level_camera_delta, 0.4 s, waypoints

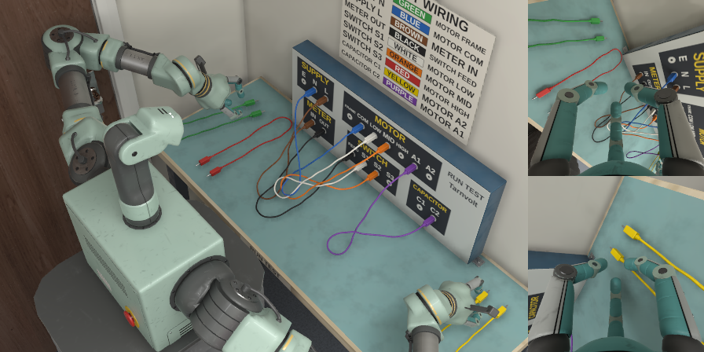R 424 1359 831, 60 64 48, -50 77 -40, 29, tips 0 -23 146, 20 11 146, -20 11 146. L -112 1212 1341, 47 76 45, 55 -65 53, 30, tips 0 23 147, 20 -11 146, -20 -11 147. Base. Camera 1411, -2 75 67, 100 3 0

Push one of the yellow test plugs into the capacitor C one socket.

R528519524500500500499t500500500i500500500m500500500 L500500500500500500499t500500499i499500499m500501499 B500500500
